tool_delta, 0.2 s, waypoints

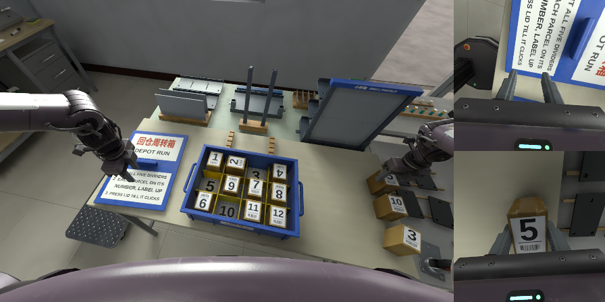R 637 653 328, 0 100 -1, 99 0 -16, 53. L -325 550 303, 0 100 0, 0 0 100, 40. Base. Head 0 54. Camera 1513, 0 81 58, 100 0 0

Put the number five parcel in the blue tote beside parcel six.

R498489474500500500496 L500500500500500500500 B500500500
